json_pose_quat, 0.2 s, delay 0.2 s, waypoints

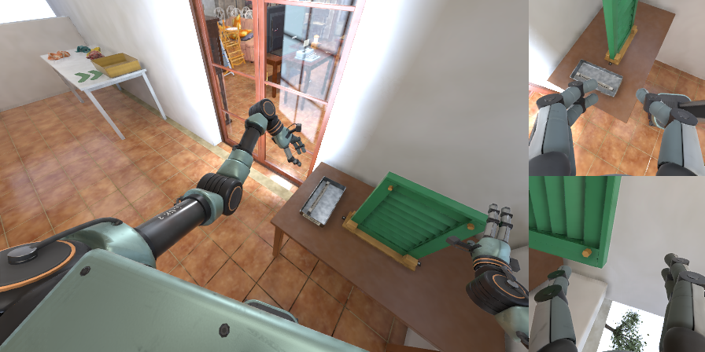R 533 -550 470, 89 -42 -20, 29 16 95, 126, tips 0 -75 145, 12 74 146, -12 73 147. L 665 37 484, 5 -65 -75, -100 -4 -4, 54, tips 0 36 145, 12 -35 146, -12 -35 146. Base. Head 17 50. Camera 128 21 980, 61 19 -77, 29 -96 0
{"right": {"position": [0.533, -0.550, 0.470], "rotation": [0.576, 0.593, 0.497, 0.264], "gripper": 0.126, "thumb": [0.000, -0.075, 0.145], "index": [0.012, 0.074, 0.146], "middle": [-0.012, 0.073, 0.147]}, "left": {"position": [0.665, 0.037, 0.484], "rotation": [0.231, 0.671, -0.653, 0.264], "gripper": 0.054, "thumb": [0.000, 0.036, 0.145], "index": [0.012, -0.035, 0.146], "middle": [-0.012, -0.035, 0.146]}, "base": [0.000, 0.000, 0.000], "head": [0.297, 0.871]}

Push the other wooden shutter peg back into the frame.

{"done": true}
